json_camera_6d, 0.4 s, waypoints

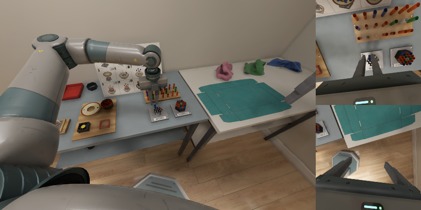R 499 -9 334, 0 66 75, 98 14 -12, 128. L -22 -17 603, 0 66 75, 97 -18 15, 20. Base. Head 11 49. Camera 512, 0 -66 -75
{"right": {"position": [0.499, -0.009, 0.334], "rotation": [0.187, -0.740, 0.647, 0.982, 0.142, -0.123], "gripper": 0.128}, "left": {"position": [-0.022, -0.017, 0.603], "rotation": [-0.234, -0.732, 0.640, 0.972, -0.178, 0.152], "gripper": 0.020}, "base": [0.000, 0.000, 0.000], "head": [0.189, 0.851]}

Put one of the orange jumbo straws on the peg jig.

{"right": {"position": [0.499, -0.009, 0.334], "rotation": [0.187, -0.740, 0.646, 0.982, 0.141, -0.123], "gripper": 0.128}, "left": {"position": [-0.058, -0.069, 0.636], "rotation": [-0.234, -0.732, 0.640, 0.972, -0.178, 0.152], "gripper": 0.020}, "base": [0.000, 0.000, 0.000], "head": [0.188, 0.851]}
